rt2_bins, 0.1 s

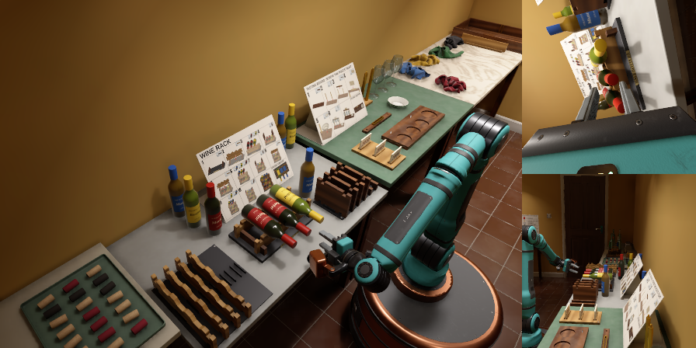R 276 490 121, 94 -19 -27, -26 10 -96, 37. Base. Camera -187 1205 1085, 57 -52 -64, -67 -75 1

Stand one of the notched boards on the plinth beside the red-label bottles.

0 135 111 136 141 143 109 172 128 128 128
